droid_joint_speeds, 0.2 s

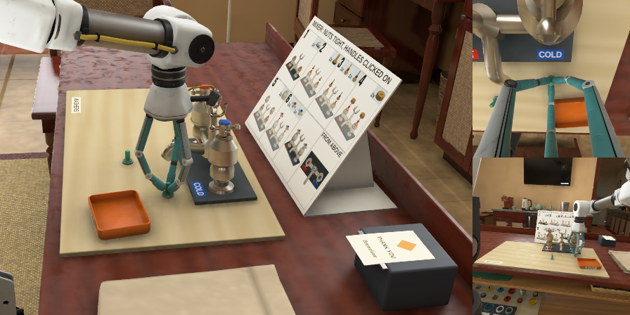R joints 52 54 -67 73 -108 75 -39, 544 -372 36, 0 0 -100, -57 -82 0, 6, tips 0 -10 199, 8 5 199, -8 4 199. Torso joints 436. Base. Camera 298 -1375 626, 31 83 -45, 94 -33 6

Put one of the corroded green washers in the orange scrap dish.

[0.01, 0.23, 0.03, 0.29, 0.07, 0.09, 0.06, 1.00, 0.000, 0.000, 0.000, 0.000, 0.000, 0.000, 0.000, 0.000, 0.000, 0.000, 0.000, 0.000, 0.00]
